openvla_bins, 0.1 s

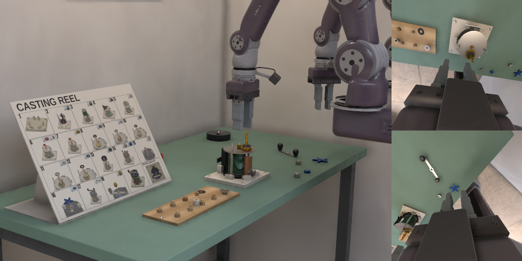R 411 -81 1954, -1 98 20, 98 -3 19, 23. L 127 -17 1651, -1 98 21, 57 -16 81, 38. Base. Camera 1348, 1 -98 -21

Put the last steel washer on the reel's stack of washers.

128 128 128 128 128 128 62 121 138 113 128 128 128 102 128 128 128
